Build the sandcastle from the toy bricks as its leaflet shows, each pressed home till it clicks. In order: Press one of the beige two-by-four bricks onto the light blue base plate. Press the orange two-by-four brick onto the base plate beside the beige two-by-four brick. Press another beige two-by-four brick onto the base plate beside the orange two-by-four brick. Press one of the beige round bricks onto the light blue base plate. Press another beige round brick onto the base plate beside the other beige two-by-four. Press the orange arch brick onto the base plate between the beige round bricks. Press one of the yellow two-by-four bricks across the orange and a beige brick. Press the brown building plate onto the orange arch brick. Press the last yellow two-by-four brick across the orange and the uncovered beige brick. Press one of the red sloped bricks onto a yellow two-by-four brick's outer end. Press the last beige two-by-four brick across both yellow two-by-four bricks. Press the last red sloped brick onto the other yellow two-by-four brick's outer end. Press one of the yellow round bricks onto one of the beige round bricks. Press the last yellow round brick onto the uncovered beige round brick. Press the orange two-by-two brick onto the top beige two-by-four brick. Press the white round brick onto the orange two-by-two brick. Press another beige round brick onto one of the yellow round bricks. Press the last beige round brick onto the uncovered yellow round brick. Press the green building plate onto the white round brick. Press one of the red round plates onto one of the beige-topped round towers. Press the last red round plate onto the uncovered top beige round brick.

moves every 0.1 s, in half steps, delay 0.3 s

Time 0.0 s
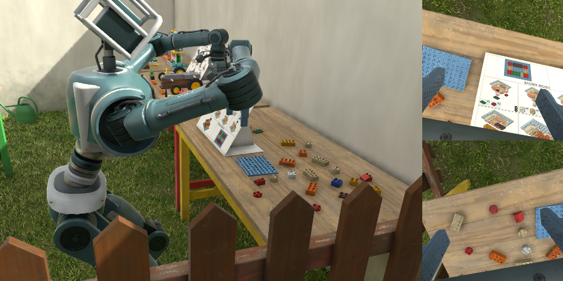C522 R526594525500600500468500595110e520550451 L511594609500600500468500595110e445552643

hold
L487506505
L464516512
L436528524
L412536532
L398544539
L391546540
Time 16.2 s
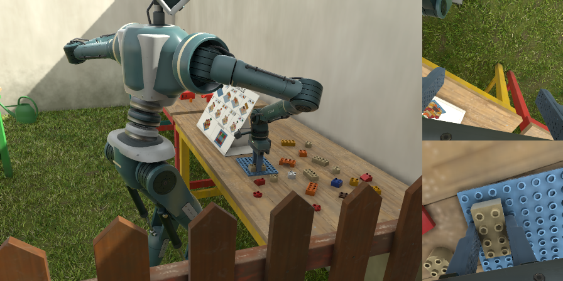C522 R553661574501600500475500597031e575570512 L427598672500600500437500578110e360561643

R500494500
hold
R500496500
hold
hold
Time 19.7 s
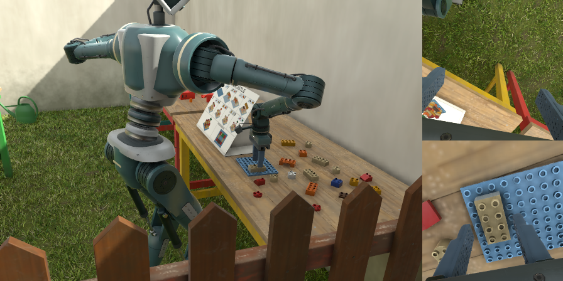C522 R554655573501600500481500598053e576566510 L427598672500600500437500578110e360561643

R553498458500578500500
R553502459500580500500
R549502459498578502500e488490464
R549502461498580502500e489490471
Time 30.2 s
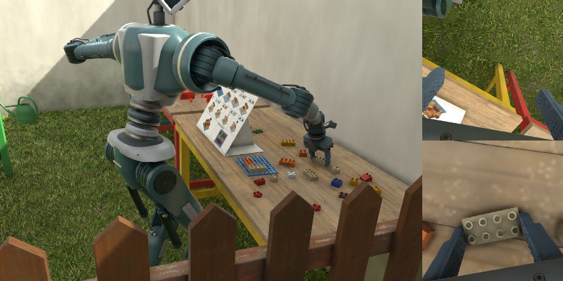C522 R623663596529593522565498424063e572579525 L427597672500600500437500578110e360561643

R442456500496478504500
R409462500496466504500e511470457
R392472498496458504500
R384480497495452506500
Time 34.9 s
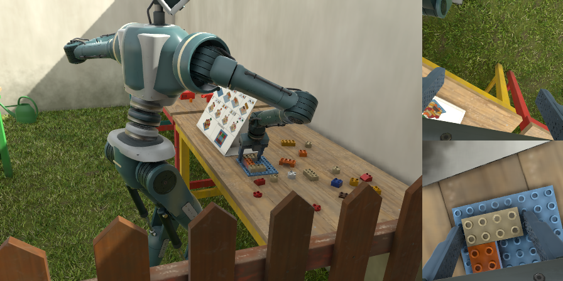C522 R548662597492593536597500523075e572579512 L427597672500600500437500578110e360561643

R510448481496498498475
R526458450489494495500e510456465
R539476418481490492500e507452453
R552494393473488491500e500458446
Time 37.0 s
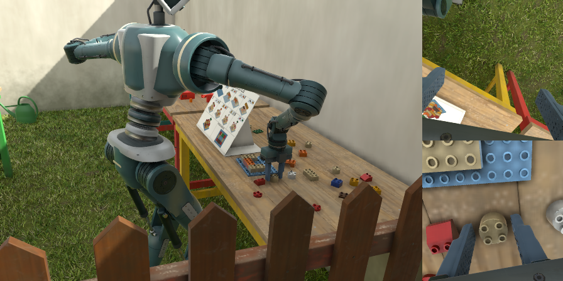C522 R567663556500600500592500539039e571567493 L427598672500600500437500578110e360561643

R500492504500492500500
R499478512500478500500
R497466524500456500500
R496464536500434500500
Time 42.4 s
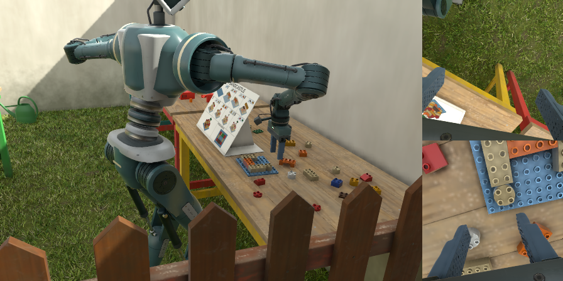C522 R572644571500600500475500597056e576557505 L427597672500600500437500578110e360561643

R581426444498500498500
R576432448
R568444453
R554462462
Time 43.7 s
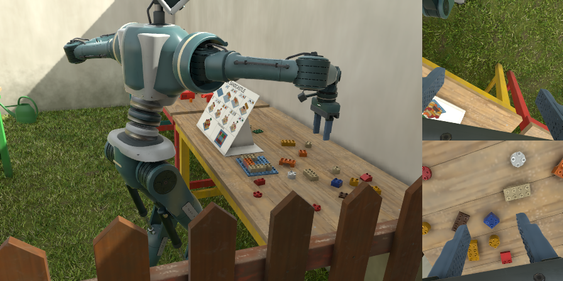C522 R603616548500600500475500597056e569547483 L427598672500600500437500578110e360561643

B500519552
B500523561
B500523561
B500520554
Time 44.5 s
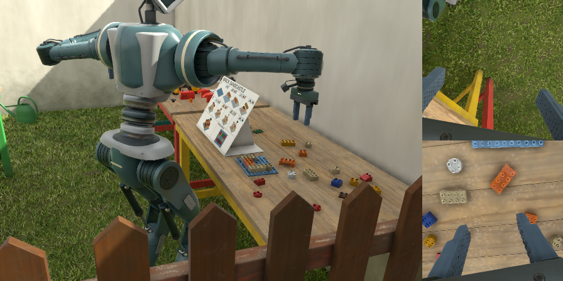C522 R593616590500600500454500589056e574547519 L394598672500600500422500562110e335561629

B508509537
B511515554
B512518562
B512517561
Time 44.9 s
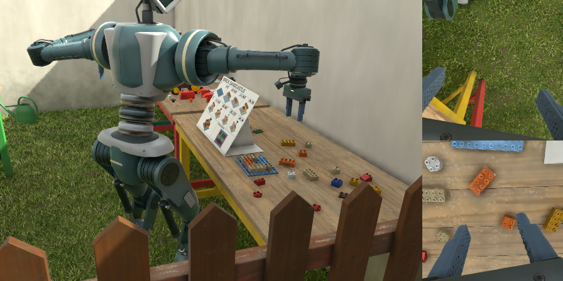C522 R590616601500600500449500586056e575547529 L386597670500600500418500557110e329561624

B510514554
B507510538
B504505519
hold
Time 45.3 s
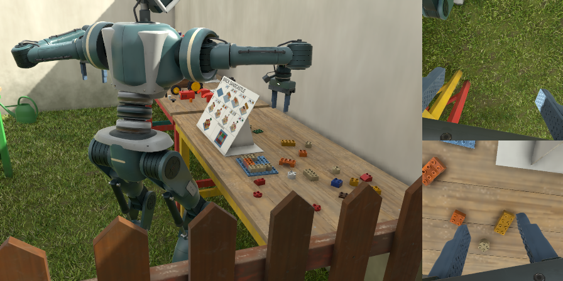C522 R579616633500600500435500576056e577547559 L366598667500600500410500543110e319561611

hold
hold
hold
hold
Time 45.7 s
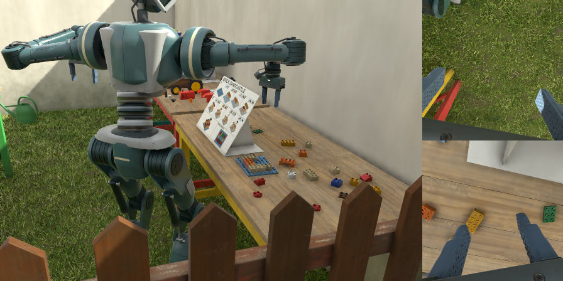C522 R573616646501600500430501571056e576547572 L358598664500600500407500536110e315561605

hold
hold
E486501
E458503
E425505
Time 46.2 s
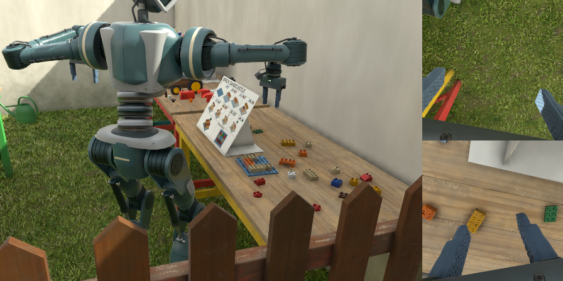C522 R574616645500600500430500572056e576547571 L359597664500600500407500536110e315561606

E400506
E394506
E409505
E441504
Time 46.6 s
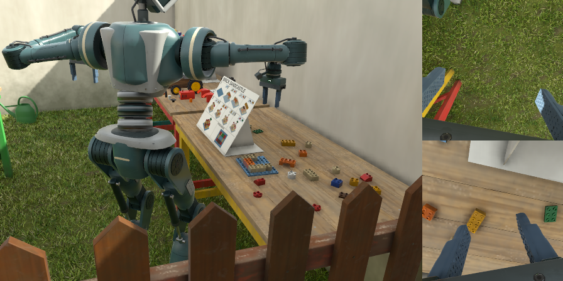C522 R574616645500600500430500572056e576547571 L359598664500600500407500536110e315561606

hold
hold
hold
hold
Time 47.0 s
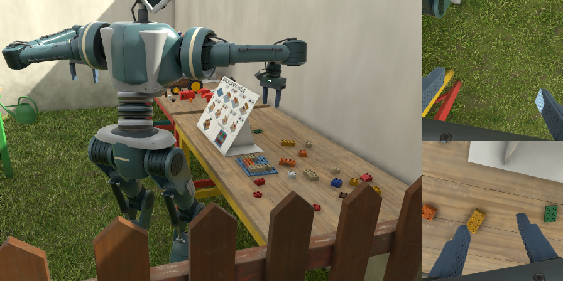C522 R574616645500600500430500572056e576547571 L359598664500600500407500536110e315561606

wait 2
R512492499500506500500
R528486498500514498500
R548506497498524498500
R562534498498534496500
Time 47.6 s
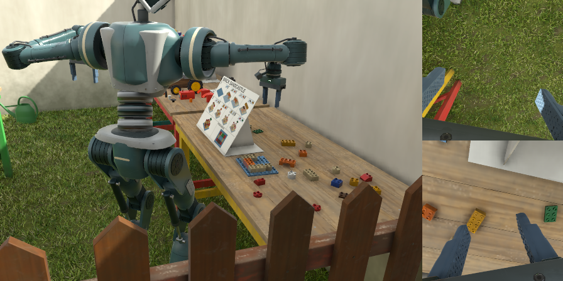C522 R574616645500600500430500572056e576547571 L359598664500600500407500536110e315561606

R570554498498546494500
R572562497500554494500
R572564495500558494500
R572564495501558492500
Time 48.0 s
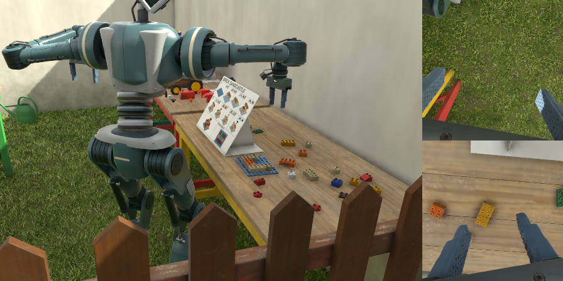C522 R582618644502600499443502582056e576548572 L359598664500600500407500536110e315561606

R570562496501558492500
R570562496503560492500
R572562497503558490500
R572564497503554490500
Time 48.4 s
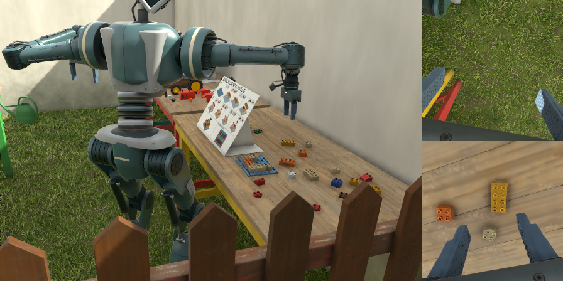C522 R598631643506600497480504598056e576552577 L359597664500600500407500536110e315561606

R564564498503546492500
R552560497502536494500
R536550498502524494500
R520538499502516496500
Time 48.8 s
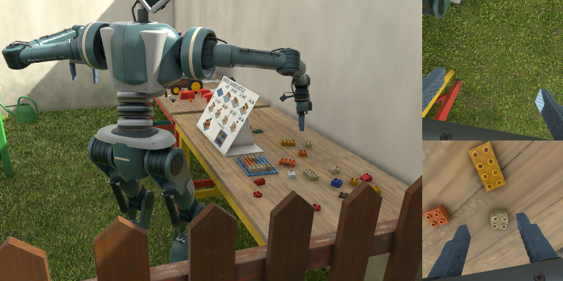C522 R613644642510599495522503597056e574558586 L359597664500600500407500536110e315561606

R508522501
hold
hold
hold
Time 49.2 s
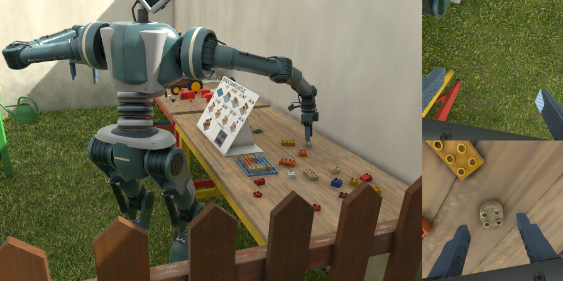C522 R620654642512599494541501591056e570567594 L359597664500600500407500536110e315561606

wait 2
R502500502
hold
R500500502
hold
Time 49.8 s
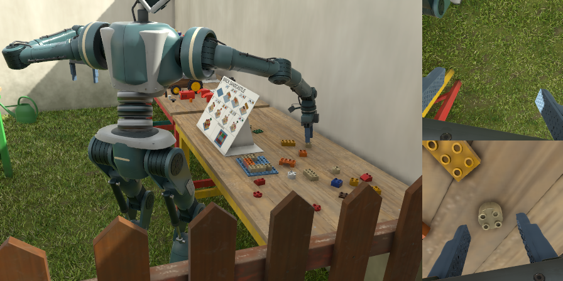C522 R621656642512599494542500591056e570568595 L359598664500600500407500536110e315561606

hold
R498514500500502500500
R496528498
R496532496500502500500
R498526496
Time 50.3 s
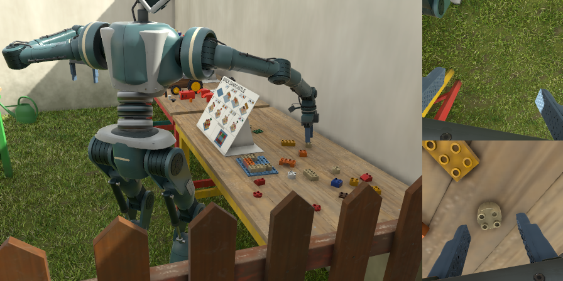C522 R621656642512599494542500591056e569568595 L359598664500600500407500536110e315561606

R498516500
R500506500
hold
hold
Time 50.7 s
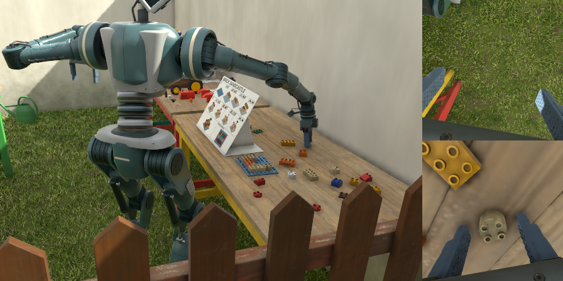C522 R620662641512599494543500590056e567572597 L359597664500600500407500536110e315561606

hold
R500500500500500500460
R500500500500500500460
R500500500500500500460
R500500500500500500460
R500500500500500500462
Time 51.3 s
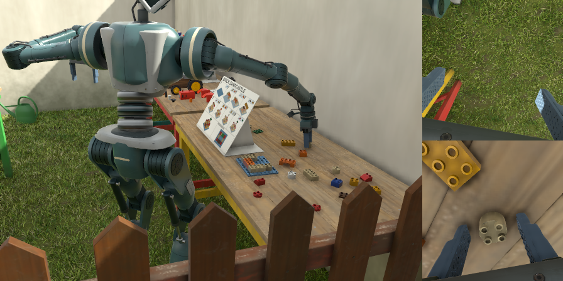C522 R620663641512599494543500590056e567573598 L359598664500600500407500536110e315561606

hold
R500496500500502500500
R494480494502510500500
R487462481504522500500e531448452
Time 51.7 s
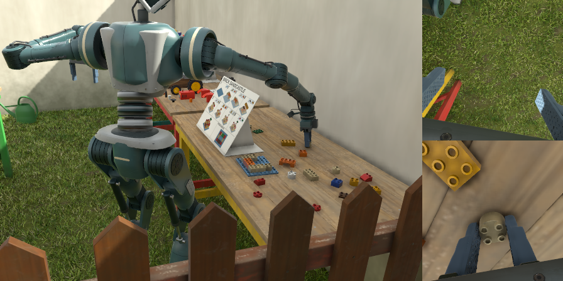C522 R620663641512599494543500590031e567573598 L359598664500600500407500536110e315561606

R473456458506540502500
R460464437506556504500
R452476429506566506500
R452484431506570506500
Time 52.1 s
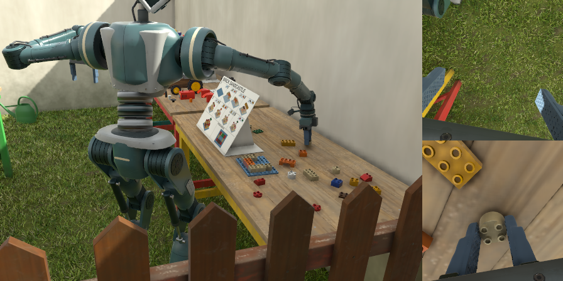C522 R619659640512599494550499587030e570567593 L359598664500600500407500536110e315561606

R452490433506572506500
R452492437504574506500
R452494441504576506500
R449494447502576506500
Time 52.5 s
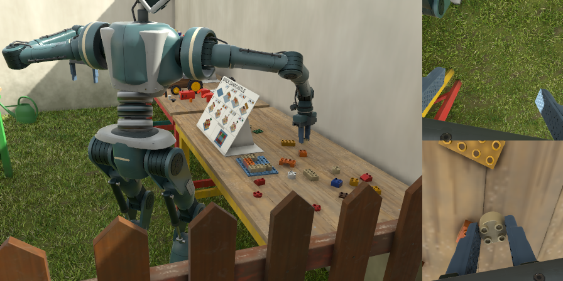C522 R612653628508600495579497562030e575558574 L359598664500600500407500536110e315561606

R445494450502576506500
R441494456500578506500
R436494462498578506500
R434494466498576506500
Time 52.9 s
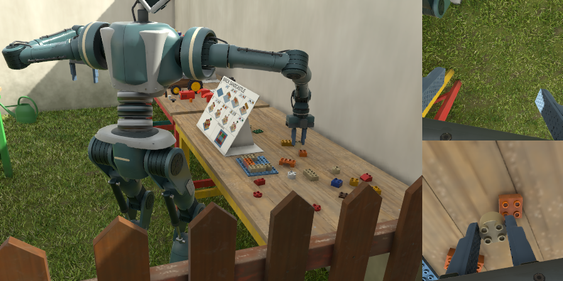C522 R600651614501600495600499505030e575555559 L359598664500600500407500536110e315561606

R428494473496576506500
R425496479496576506500
R419498483494574508500
R417500487494568508500
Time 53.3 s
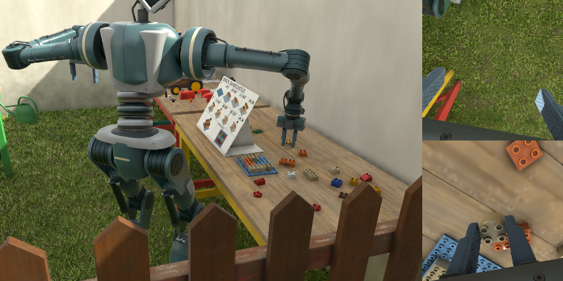C522 R587650605496600496588502452030e573553548 L359598664500600500407500536110e315561606

R421506489494560506500
R431514490496550504500
R448522491496538504500
R470526494496524504500
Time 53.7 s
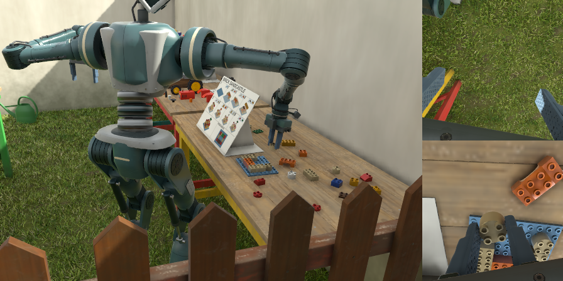C522 R570650602490599496552502414030e571552543 L359597664500600500407500536110e315561606

R488518499498512502500
hold
R500500500
hold
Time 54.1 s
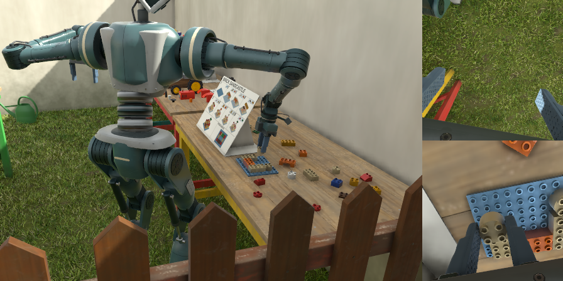C522 R560653600487599497527500404030e572553544 L359598664500600500407500536110e315561606

hold
R502504500
R502508498
R500512498
R500516500
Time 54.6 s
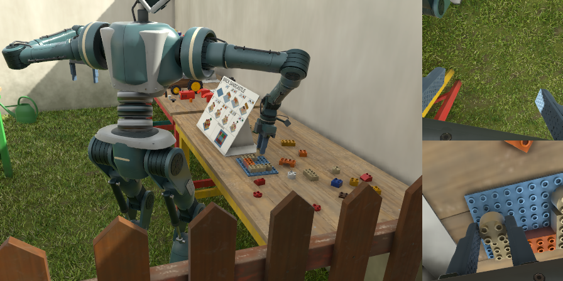C522 R559655600486599496524500403030e572553544 L359598664500600500407500536110e315561606

R498516500
R496514500
R498512498
R500512500
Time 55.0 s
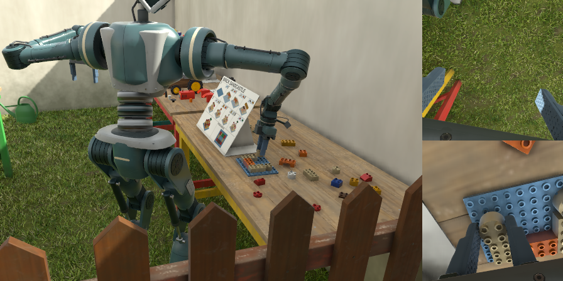C522 R559657600486599496524500403030e572553546 L359598664500600500407500536110e315561606

R500510500
R500508500
R500508498
R500514498
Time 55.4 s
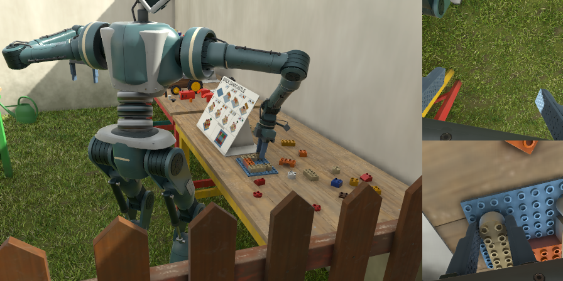C522 R559660600486599496524500403030e573554547 L359598664500600500407500536110e315561606

R498518498
R498520498
R498518498
R498516498
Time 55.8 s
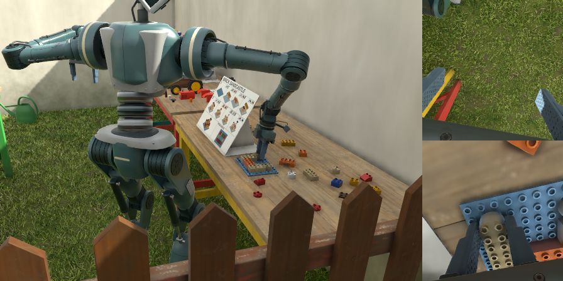C522 R559661600486599497524500403030e573555548 L359598664500600500407500536110e315561606

R500508498
R500500498
R500498498
R500498500
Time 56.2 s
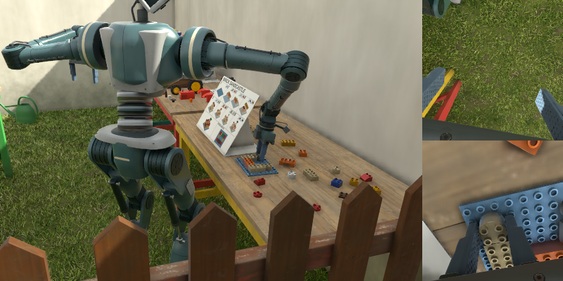C522 R559662600487599496524500403030e573555549 L358598664500600500407500536110e315561606

hold
hold
R500500500500500500513
hold
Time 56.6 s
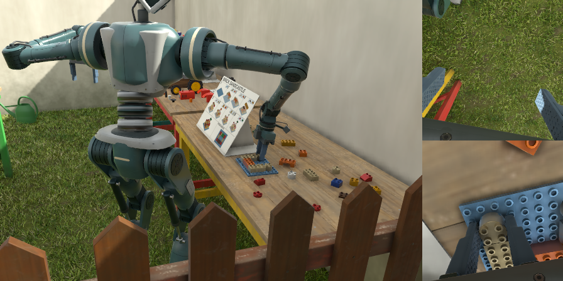C522 R559662600486599496524500403030e573555548 L359597664500600500407500536110e315561606

hold
hold
R500490500
R502470500
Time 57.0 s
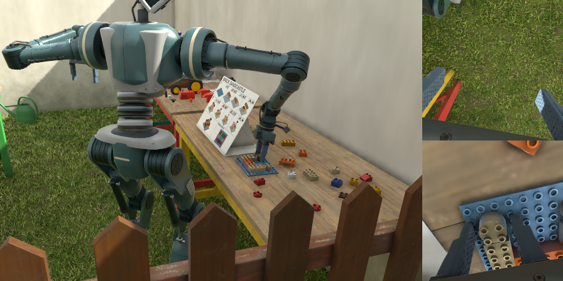C522 R559662600487599497524500403043e573555548 L359597664500600500407500536110e315561606

R510458499500506498513
R531464492498520496500
R553478483496534494500
R574492479497550490500
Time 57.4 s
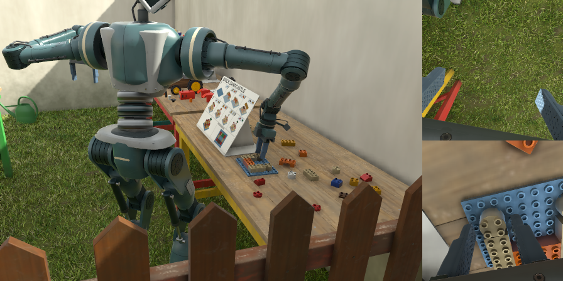C522 R559658600487599497524500403043e572554547 L359597664500600500407500536110e315561606

R582504477499558486500
R580510477499560486500
R574514479501554488500
R561522482501540492500
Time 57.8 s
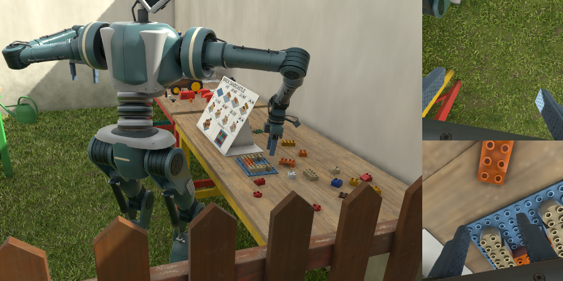C522 R571654596492600498495498400056e570551540 L359597664500600500407500536110e315561606

R543530487500526494500
R522538493
R506536498
R500522500500500500500
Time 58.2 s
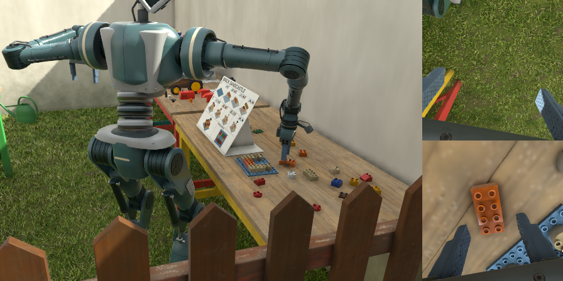C522 R585657592499600500461499408056e570551539 L359597664500600500407500536110e315561606

hold
hold
hold
R498500500500500500460
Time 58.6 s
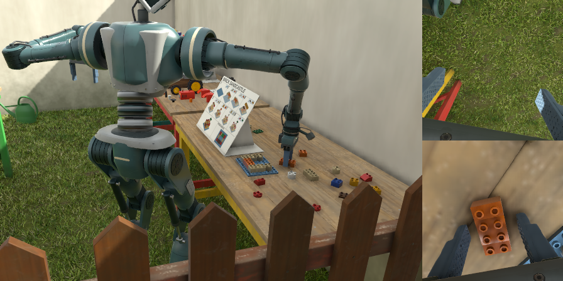C522 R587663591500600500458500409056e571553543 L359597664500600500407500536110e315561606

R498500500500500500460
R500500500500500500460
R500500500500500500460
R500500500500500500462
hold
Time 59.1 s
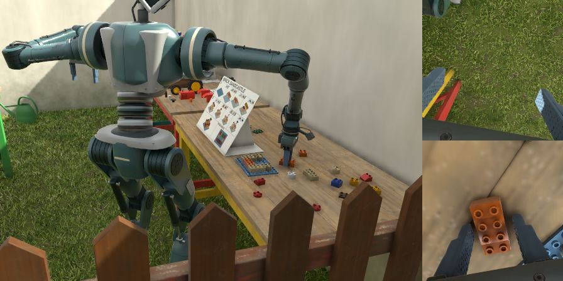C522 R587663591500600500459500409047e571553543 L359598664500600500407500536110e315561606

R500494500500494500500
R498478498500482500500
R492464497500464500500
R480462495500444500500
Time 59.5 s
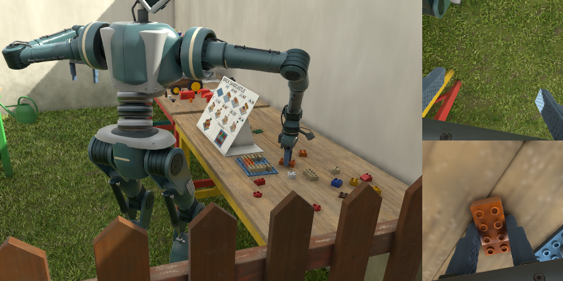C522 R587663591500600500459500409031e571553543 L359598664500600500407500536110e315561606

R471466490500426498500
R465474488502418498500e486488467
R463482488502416500500e488494471
R463488488500414500500e489496479
